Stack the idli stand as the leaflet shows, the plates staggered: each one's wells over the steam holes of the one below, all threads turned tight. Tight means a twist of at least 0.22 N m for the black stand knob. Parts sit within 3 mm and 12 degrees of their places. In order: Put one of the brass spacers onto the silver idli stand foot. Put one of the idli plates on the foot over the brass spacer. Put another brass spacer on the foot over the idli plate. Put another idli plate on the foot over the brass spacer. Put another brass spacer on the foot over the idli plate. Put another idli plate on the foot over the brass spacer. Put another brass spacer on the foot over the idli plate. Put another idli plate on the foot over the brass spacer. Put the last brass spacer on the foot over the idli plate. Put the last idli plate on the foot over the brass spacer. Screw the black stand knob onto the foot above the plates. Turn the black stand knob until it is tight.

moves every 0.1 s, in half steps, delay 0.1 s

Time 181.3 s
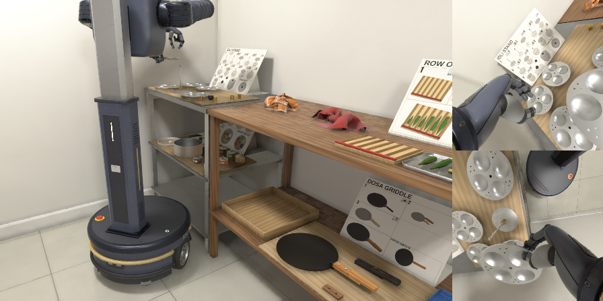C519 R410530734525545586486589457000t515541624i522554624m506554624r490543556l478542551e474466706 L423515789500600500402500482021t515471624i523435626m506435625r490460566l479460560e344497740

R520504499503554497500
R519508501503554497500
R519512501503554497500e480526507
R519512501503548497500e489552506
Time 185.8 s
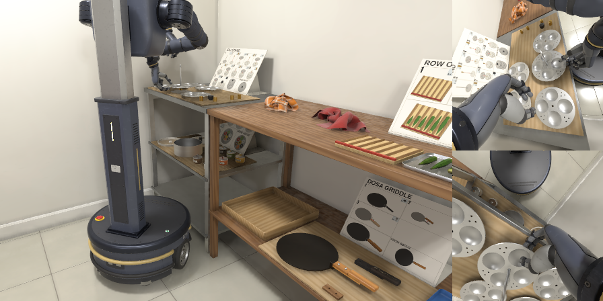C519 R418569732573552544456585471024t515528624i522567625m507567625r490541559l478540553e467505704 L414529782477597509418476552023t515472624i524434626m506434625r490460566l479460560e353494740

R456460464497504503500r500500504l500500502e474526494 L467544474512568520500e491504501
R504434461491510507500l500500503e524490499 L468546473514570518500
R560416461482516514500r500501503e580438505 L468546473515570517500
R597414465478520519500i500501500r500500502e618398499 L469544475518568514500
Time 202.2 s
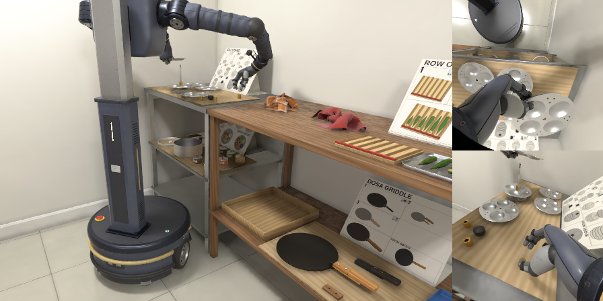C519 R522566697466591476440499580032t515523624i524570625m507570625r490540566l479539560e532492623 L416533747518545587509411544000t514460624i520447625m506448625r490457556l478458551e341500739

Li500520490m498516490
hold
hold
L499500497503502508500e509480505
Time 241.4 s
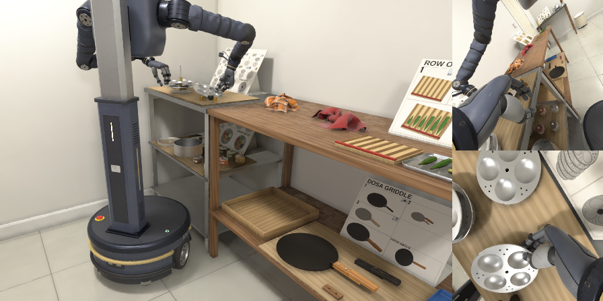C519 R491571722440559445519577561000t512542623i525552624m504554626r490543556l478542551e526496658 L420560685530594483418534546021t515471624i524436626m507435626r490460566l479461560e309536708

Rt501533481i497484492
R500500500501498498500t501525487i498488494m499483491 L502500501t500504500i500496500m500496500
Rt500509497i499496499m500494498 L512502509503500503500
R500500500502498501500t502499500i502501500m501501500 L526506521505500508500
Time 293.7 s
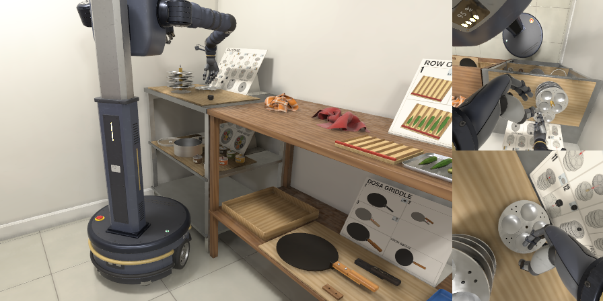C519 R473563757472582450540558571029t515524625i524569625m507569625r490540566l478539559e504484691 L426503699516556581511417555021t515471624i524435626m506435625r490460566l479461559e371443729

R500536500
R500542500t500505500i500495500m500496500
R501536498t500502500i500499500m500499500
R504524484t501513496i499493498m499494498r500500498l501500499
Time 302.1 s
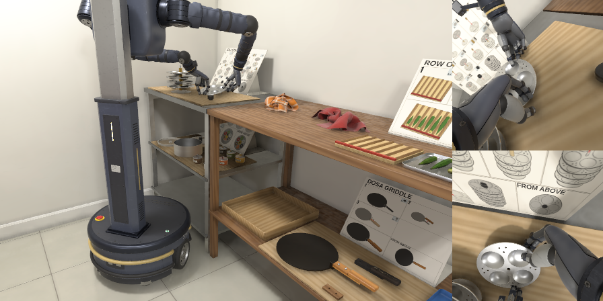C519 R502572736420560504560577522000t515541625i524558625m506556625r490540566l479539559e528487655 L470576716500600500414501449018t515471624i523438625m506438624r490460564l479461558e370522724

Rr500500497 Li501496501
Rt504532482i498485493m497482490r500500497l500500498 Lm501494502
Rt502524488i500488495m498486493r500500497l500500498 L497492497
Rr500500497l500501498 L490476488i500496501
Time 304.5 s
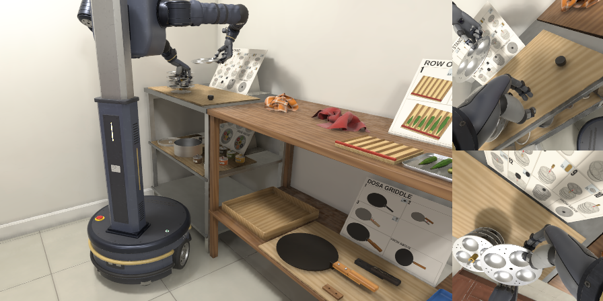C519 R485531746425549456540587528000t514542623i522554624m507554625r490543556l478542551e515474679 L445561696500600500414500449022t515472624i523435626m506435625r490460566l479461559e356522727

R466508517495488502500
R487502506
R497500501
R500500500
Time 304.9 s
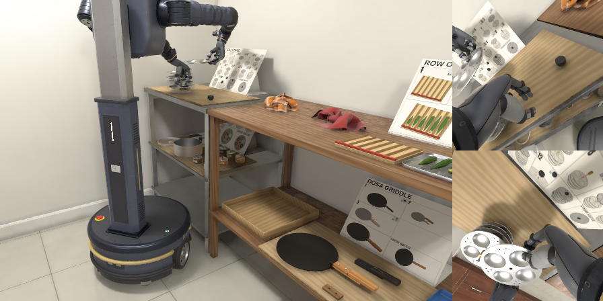C519 R476533750430545445536589528000t514542624i522554624m507554625r490543556l478542551e506476689 L445561695500600500414501449022t515472624i523435626m506435625r490460566l479461559e356522727

hold
hold
hold
hold
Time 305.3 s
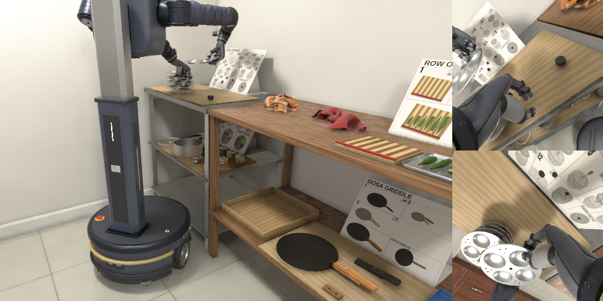C519 R476533750429546446536589528000t514542623i522554624m507554625r490543556l478542551e506476689 L445561695500600500414500449022t515472624i523435626m506435625r490460566l479461559e356522727

hold
R499498497
hold
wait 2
R482498502
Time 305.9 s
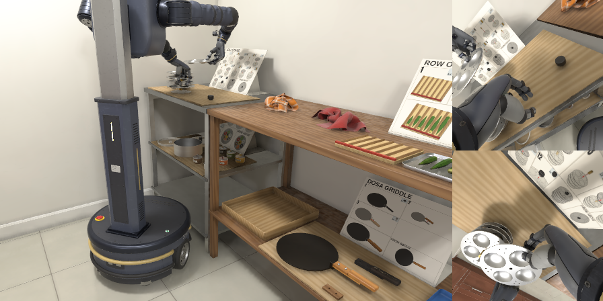C519 R476533750429546446536589528000t514542623i522554624m507554625r490543556l478542551e506476689 L445561695500600500414500449022t515472624i523435626m506435625r490460566l479461559e356522727

R462498505497502501500
R446500507497504501500
R437500508499504502500
R433500508499504502500
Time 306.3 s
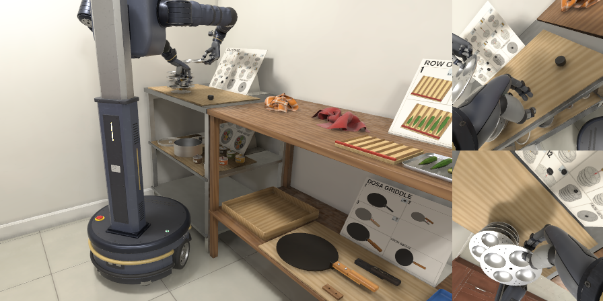C519 R467533751428545447536589527000t514542623i522554624m507554625r490543556l478542551e504476691 L445561695500600500414500449022t515472624i523435626m506435625r490460566l479461559e356522727

R433500508499504502500
R439502509499504502500e482496514 Le499500502
R448506508499504502500
R466512504
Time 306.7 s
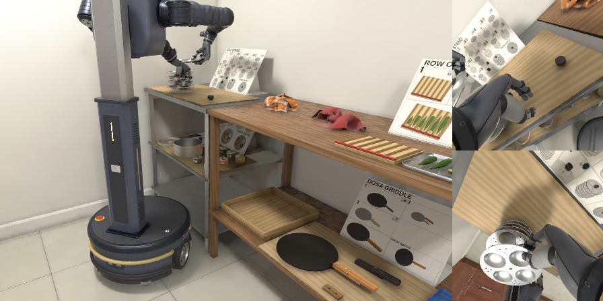C519 R452534753426544449536590525000t514542623i522554624m507554625r490543556l478542551e500476694 L445561695500600500414501449022t515472624i523435626m506435625r490460566l479461559e356522727

R485516501500502500500i498486493m498481488
R498512499
hold
hold
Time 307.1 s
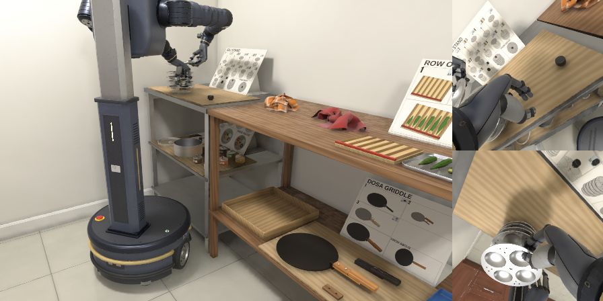C519 R449537754426544449536590525000t514542623i521555624m505554625r490543556l478542551e499478695 L445561695500600500414500449022t515472624i523435626m506435625r490460566l479461559e356522728

Ri499485493m500482489
hold
hold
R500504500i498486494m500482490
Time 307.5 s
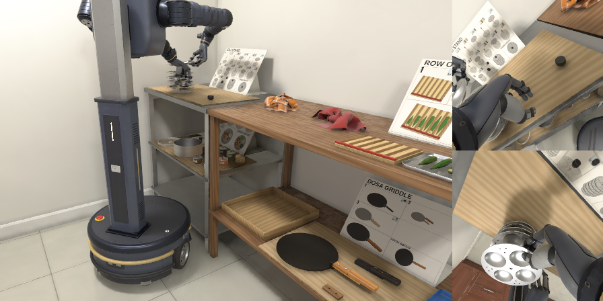C519 R449537754426544449536590525000t514542623i523554624m504554625r490543556l478542551e499478695 L445561695500600500414501449022t515472624i523435626m506435625r490460566l479461559e356522728

R499510502
R497514501i497488495
R498514499i496490495m499481488
R501514498503500499500
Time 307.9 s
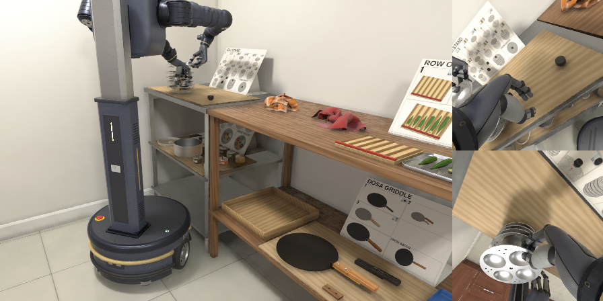C519 R449539754426544449536590525000t515542623i525554624m506554625r490543556l478542551e498479695 L445561695500600500414500449022t515472624i523435626m506435625r490460566l479461559e356522728

R501510498507500498500i496488494
R499508497514500497500
R497506497517500496500
R497502497511500498500i497486494m500482490
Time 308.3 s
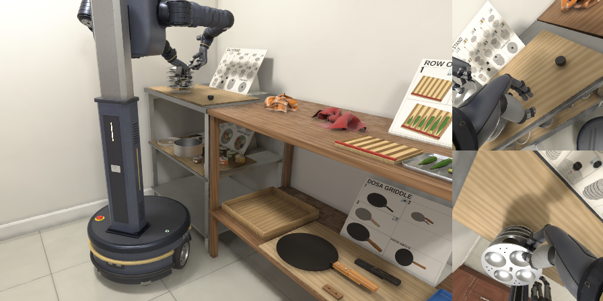C519 R449542754427549453538587532000t514542623i523555624m505554625r490543556l478542551e501479694 L445561695500600500414500449022t515472624i523435626m506435625r490460566l479461559e356522728

hold
hold
Rt504534481i498485493
hold
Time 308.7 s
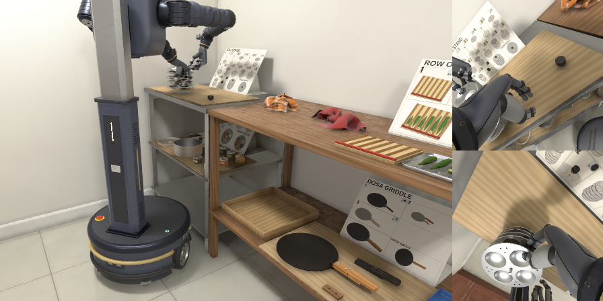C519 R449542754427552455539585535000t514542623i522555624m505554625r490543556l478542551e503479692 L445561695500600500414500449022t515472624i523435626m506435625r490460566l479461559e356522728

R500500500500498500500t502518492i499492497m500490495
Rt501500500i499500500m500499500
Rt500499500i499502500m500501500
Rt500498500i500503500m500503500
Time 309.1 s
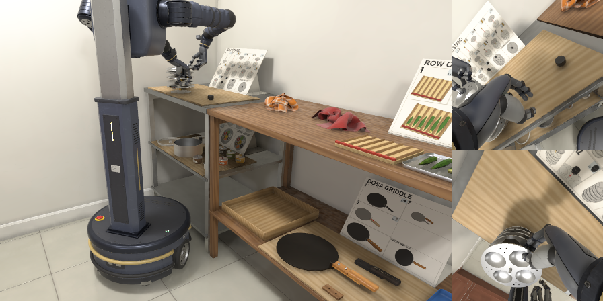C519 R449542754428552454539585535000t514540624i522556624m505554625r490543556l478542551e502479692 L445561695500600500414500449022t515472624i523435626m506435625r490460566l479461559e356522728

Rt500498500i500504500m500504500
Rt500491500i500509501m500509500r500499502l500499501
R509500505t500482500i500517501m500517500r500497503l501497503
R526500516t501480500i501518500m501518500r500498506l500498503
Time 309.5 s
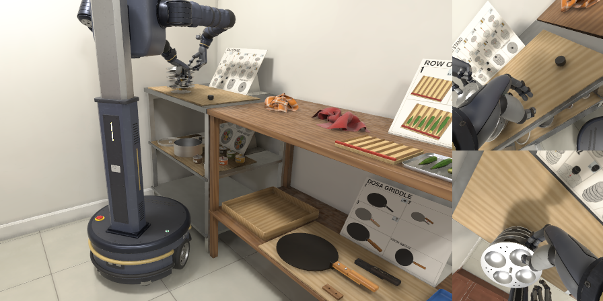C519 R449542754428552454539585535013t514534624i522563625m505562625r490542557l478542552e502479692 L445561695500600500414501449022t515472624i523435626m506435625r490460566l479461559e356522728

R541492527i501511500r500499504l501498505
R551476535501500498500r500500503
R557468518502484494500t500497500r500500502l501500504e488480510
R561468487508458490500r500500502l500500502e501470498
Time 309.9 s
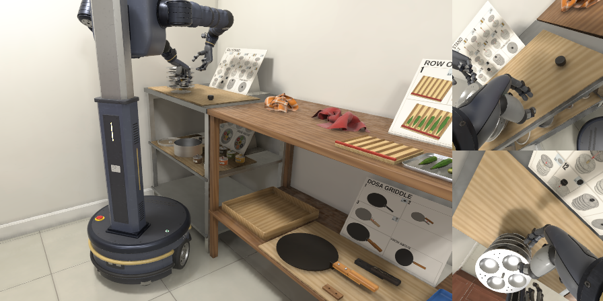C519 R459539760429552453539585536045t515517624i523577625m506577625r490540562l479539557e500479694 L445561695500600500414500449022t515472624i523435626m506435625r490460566l479461559e356522728

R562476462512440485500r500500502l500500502
R559486448514434486500r500500502
R553492441517432489500r500500502
R550496438519432490500r500500502
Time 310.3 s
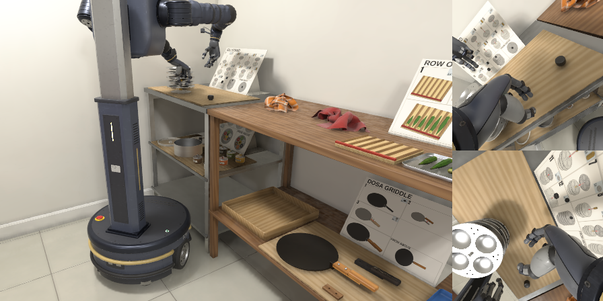C519 R473535750461563433525577558046t515516624i523577625m506577625r490540565l479539559e503473691 L445561695500600500414501449022t515472624i523435626m506435625r490460566l479461559e356522727

R543498437520432493500e551476447
R537504433519430495500
R531508431520430499500
R525512428521432502500
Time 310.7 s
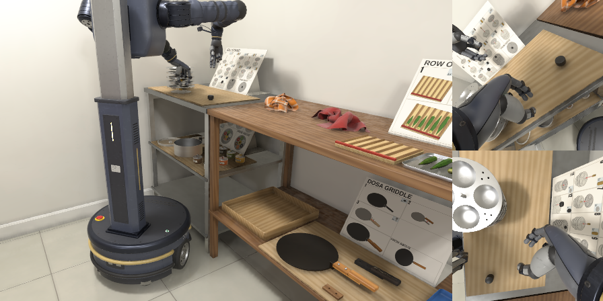C519 R484536736501575434492566575046t515516624i523577625m506577625r490540566l479539559e515469679 L445561695500600500414500449022t515472624i523435626m506435625r490460566l479461559e356522728

R521518424520432503500
R515522422519432507500e546512415
R509528422515432510500e540516413
R503532420515432512500e534518412
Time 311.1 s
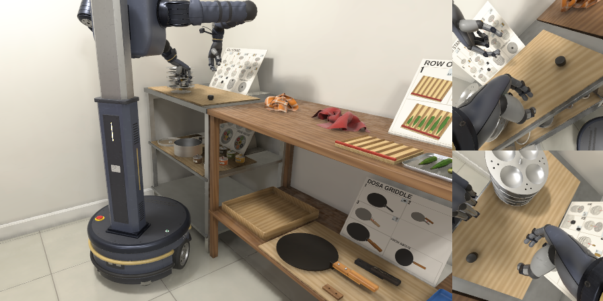C519 R489540720528585455451553569046t515516624i523577625m506577625r490540566l479539559e526471661 L446561695500600500414501449022t515472624i523435626m506435625r490460566l479461559e356522728

R496540415514432514500 Le500502500
R490542415513432516500
R486548413510430519500
R482550414507430520500
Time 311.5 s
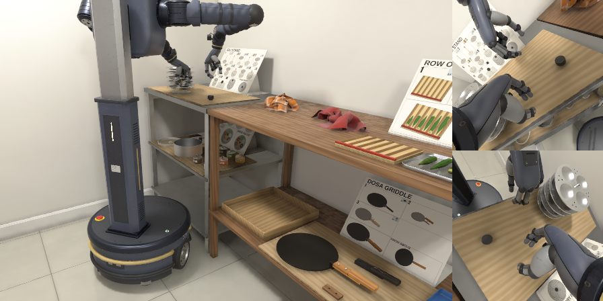C519 R488550702535592482417540538046t515516624i523577625m506577625r490540566l479539559e532477641 L445561695500600500414501449022t515472624i523435626m506435625r490460566l479461559e356522727

R479552415505432519500e505510442
R482550418503436520500
R485542432500446517500
R488530453499462513500
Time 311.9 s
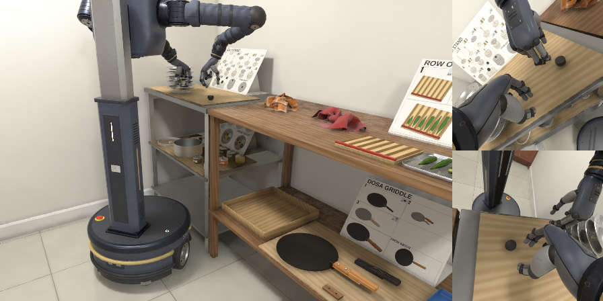C519 R484561684525597501403525493046t515516624i523577625m506577625r490540566l479539559e534480627 L445561695500600500414501449022t515472624i523435626m506435625r490460566l479461559e356522727

R493518474499476508500
R498508489
hold
hold
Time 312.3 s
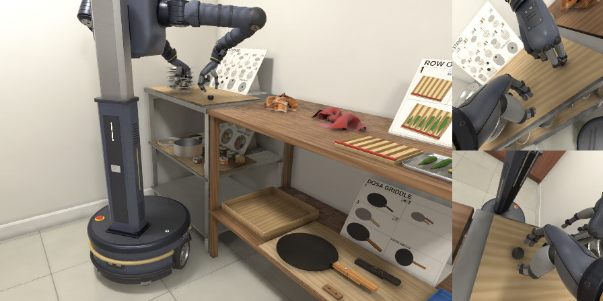C519 R482565679520598504405521479046t515516624i523577625m506577625r490540566l479539559e533481625 L445561695500600500414500449022t515472624i523435626m506435625r490460566l479461559e356522727

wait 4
R499500502
hold
hold
hold
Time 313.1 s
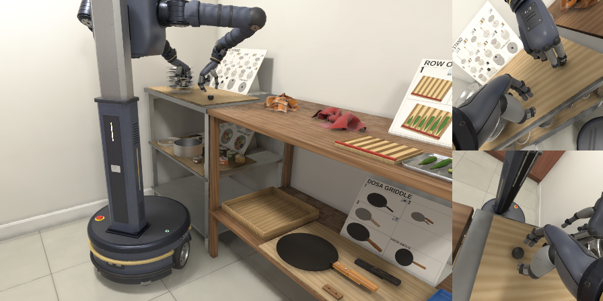C519 R482565680520598504404521479046t515516624i523577625m506577625r490540566l479539559e533481625 L445561695500600500414501449022t515472624i523435626m506435625r490460566l479461559e356522727

R501520498500498500500
R501542498
R500546500
R498540499
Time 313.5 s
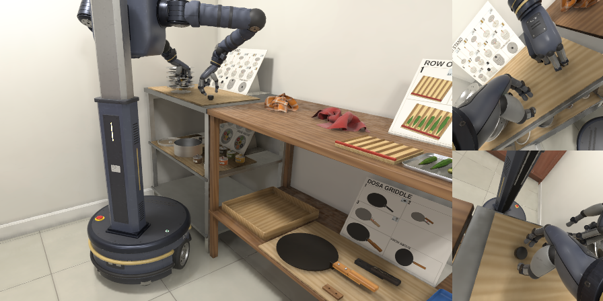C519 R483571679520598504405521478046t515516624i523577625m506577625r490540566l479539559e533483627 L445561695500600500414501449022t515472624i523435626m506435625r490460566l479461559e356522727

R498524499
hold
hold
hold
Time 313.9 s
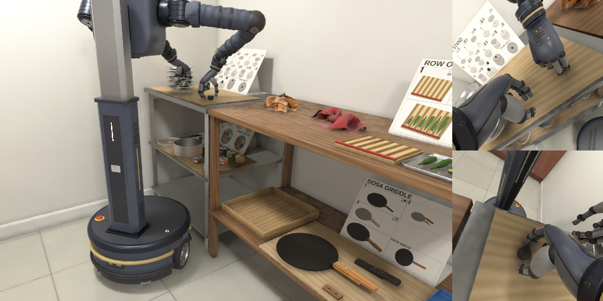C519 R482575679520598504405521478046t515516624i523577625m506577625r490540566l479539559e533484629 L445561695500600500414501449022t515472624i523435626m506435625r490460566l479461559e356522727

hold
Rt500508500i500492500m500492500
R500500500500498500500t500512500i500488500m500488500
R500500500500500500500t500511500i500489500m500489500
Rt501508499i500496499m500497499r500500499
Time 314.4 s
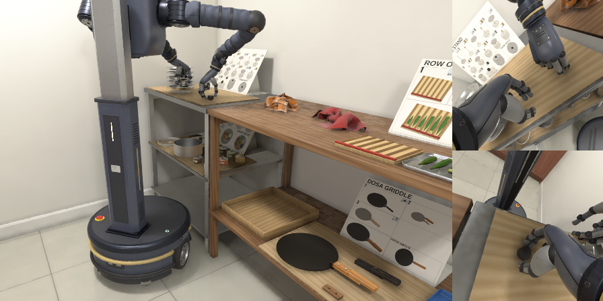C519 R482575679520598505405521478033t515522624i523571625m506571625r490540566l479539559e533484629 L445561695500600500414500449022t515472624i523435626m506435625r490460566l479461559e356522727

Rt502522493i499491497m500493496r500500497l500500498
Rt504536485i498484494m500486493l501500497
Rt504536485i498481494m500484493r500500497
R500496500t505535485i497478493m499482493r500500497l501501497
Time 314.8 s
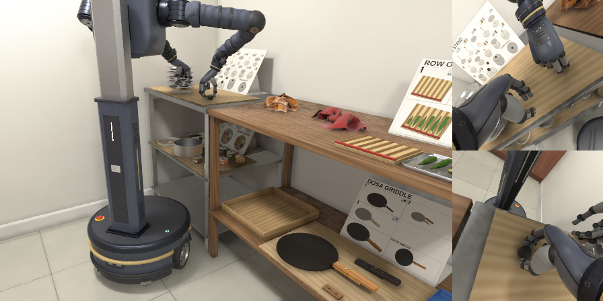C519 R482575679520598504405521478026t515528623i524569625m506568624r490540564l479539558e533484629 L445561695500600500414500449022t515472624i523435626m506435625r490460566l479461559e356522727

R500480500t504528489i498481494m499485494r500500497
R500460500t503523492i498484496m499488496r500500497l500500498
R500438504500492500500t503522493i498486496m500490496r500500497l500500498
R501422513500480500500t503520494i498487497m500491497l500500498
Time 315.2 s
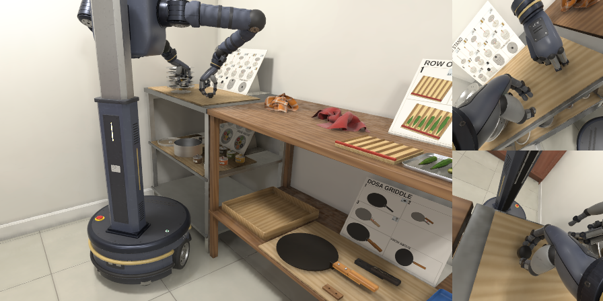C519 R483570679520598504405521478025t515527624i524569625m505567624r490540560l479540555e533483627 L445561695500600500414500449022t515472624i523435626m506435625r490460566l479461559e356522727

R500406528500462500500r500501498l500501498e501476524
R497394542500446500500t503522493i498486496m500490497r500501498l500501498e501470554
R487394555498436499500t503525492i498485496m500489496e494468583
R473402565498432499500t503527490i498484495m500488495r499501499l500501499e484466608
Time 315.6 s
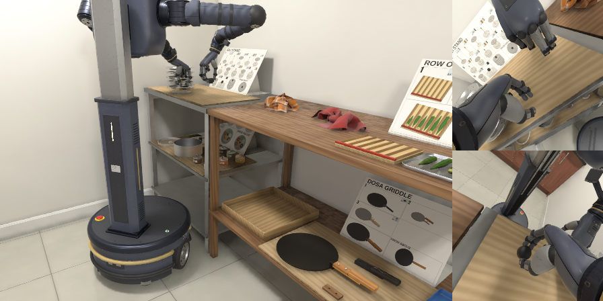C519 R482550685518598511414521454026t515527624i524569625m506567625r490540558l479541552e533478631 L445561695500600500414501449022t515472624i523435626m506435625r490460566l479461559e356522727

R457414573498432499500i498483495
R443428581499434497500r500502499
R428448586501436498500t503527490
R418466586500442500500t502524492i498485496m500489496
